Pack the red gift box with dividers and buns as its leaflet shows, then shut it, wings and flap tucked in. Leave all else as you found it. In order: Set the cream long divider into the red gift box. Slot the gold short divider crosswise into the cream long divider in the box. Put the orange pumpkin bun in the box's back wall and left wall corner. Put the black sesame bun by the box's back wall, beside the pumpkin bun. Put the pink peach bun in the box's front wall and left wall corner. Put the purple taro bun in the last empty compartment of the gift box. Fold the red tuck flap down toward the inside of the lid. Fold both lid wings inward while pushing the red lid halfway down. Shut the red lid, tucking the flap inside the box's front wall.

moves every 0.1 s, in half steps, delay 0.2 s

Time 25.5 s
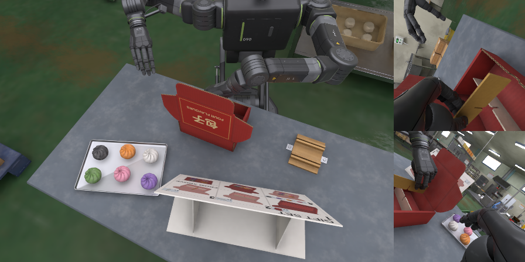C559 R456671426509591459520458411096t515488623i521606624m504606625r487607622l472604602e441668538 L510685380481591462590500456000t515462624i524450625m506449625r489458556l478458551e613657403

L497530494501496510500
L499538493501496510500
L502532496
L503528500500500503500
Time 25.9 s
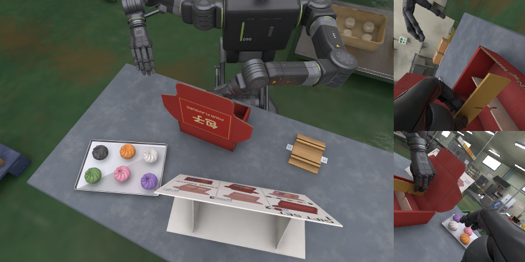C559 R455671426509591459520458411096t515488623i521606624m504606625r487607622l472604602e441668538 L510689379478590462590504457000t515462624i524450625m506449625r489458556l478458551e614660403

L500526503
L501528501
L501532501
L503534500
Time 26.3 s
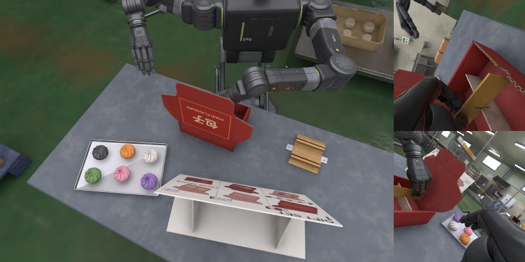C559 R455671426509591459520458411096t515488623i521606624m504606625r487607622l472604602e441668538 L510695379477590462590506458000t515462624i524450625m506449625r489458556l478458551e615665403

L503532500
L503526500
L501520501t502483494i497508497
L501510501
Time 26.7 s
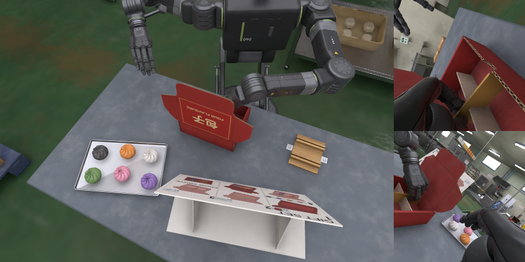C559 R455671426509591459520458411096t515488623i521606624m504606625r487607622l472604602e441668538 L510702379477590462590506457000t515462624i524450625m506449625r489458556l478458551e616669403

hold
hold
hold
Ri499500500m500493500r500499500
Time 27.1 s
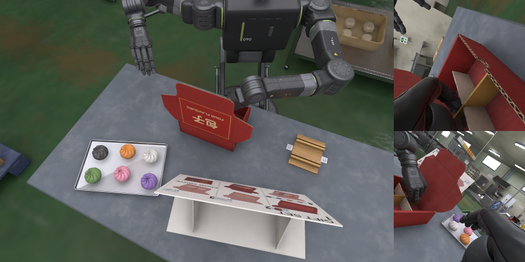C559 R455671426509591459520458411096t515488623i521606624m504606625r487607622l472604602e441668538 L510704379477589462590506457000t515462624i523449626m506449625r489458556l478458551e616671403

Ri497500500m500467494r500480501l501492504
Ri495500500m501445473r501448487l503463506
Ri495500500m502450457r502438457l507439486
Rm502474461r502460447l506448460
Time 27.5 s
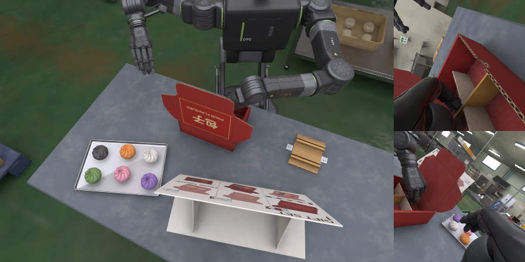C559 R455671426509591459520458411091t515488623i519606624m504583622r488593623l473599605e441668538 L510704379477590462590506457000t515462624i523449626m506449625r489458556l478458551e616671403

Rm501492479l504475456
Rr501499488l500497475
Rm500499495r500500498l500500492
Rm500500496r500500498l501500498
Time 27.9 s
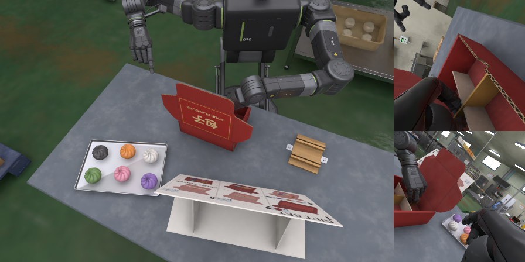C559 R455671426509591459520458411072t515488623i515605624m506544579r490540569l479538567e441668538 L510704379477590462590506457000t515462624i523449626m506449625r489458556l478458551e616671403

Rr500500498l501500496
Rr500500498l500501497
Rr500500498l500500498
Rl500500499
